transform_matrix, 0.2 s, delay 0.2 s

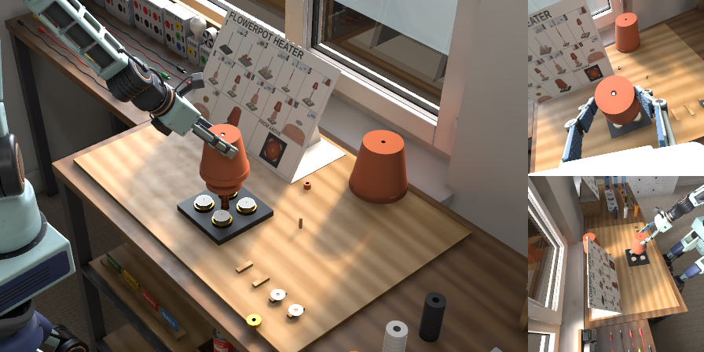R 516 -36 227, 65 -14 -75, -21 -98 -1, 83. Base. Camera -378 -1082 1217, 55 56 -62, 71 -70 0
matrix: 0.732 -0.212 0.647 0.516 -0.163 -0.977 -0.135 -0.036 0.661 -0.006 -0.750 0.227; gripper: 0.083
base: 0.000 0.000 0.000

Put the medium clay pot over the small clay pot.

matrix: 0.731 -0.211 0.649 0.516 -0.162 -0.977 -0.135 -0.035 0.663 -0.006 -0.749 0.201; gripper: 0.073
